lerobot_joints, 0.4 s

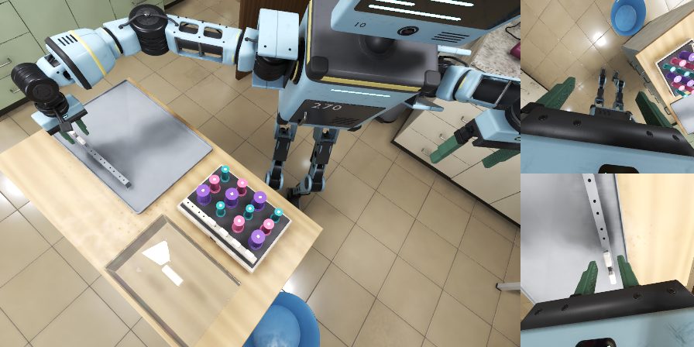R joints 95 101 -82 59 97 -84 -95, 225 -814 963, 1 0 -100, 79 -62 0, 37. L joints 144 28 -77 91 -59 115 -107, 412 129 1285, 0 0 -100, 0 -100 0, 110. Torso joints 446. Base. Camera 695 -343 1692, -46 11 -88, -1 99 13
{"right_j1.pos": 95.0, "right_j2.pos": 101.1, "right_j3.pos": -81.7, "right_j4.pos": 58.6, "right_j5.pos": 97.4, "right_j6.pos": -84.4, "right_j7.pos": -94.7, "right_grip.pos": 33, "left_j1.pos": 143.5, "left_j2.pos": 27.8, "left_j3.pos": -77.1, "left_j4.pos": 90.8, "left_j5.pos": -58.8, "left_j6.pos": 115.0, "left_j7.pos": -106.7, "left_grip.pos": 100, "t1.pos": 446.1, "forward.pos": 0.0, "left.pos": 0.0, "turn_left.pos": 0.0}

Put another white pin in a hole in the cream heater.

{"right_j1.pos": 93.6, "right_j2.pos": 100.4, "right_j3.pos": -85.5, "right_j4.pos": 58.5, "right_j5.pos": 100.0, "right_j6.pos": -80.0, "right_j7.pos": -94.7, "right_grip.pos": 20, "left_j1.pos": 143.5, "left_j2.pos": 27.9, "left_j3.pos": -77.1, "left_j4.pos": 90.8, "left_j5.pos": -58.8, "left_j6.pos": 115.0, "left_j7.pos": -106.7, "left_grip.pos": 100, "t1.pos": 446.1, "forward.pos": 0.0, "left.pos": 0.0, "turn_left.pos": 0.0}
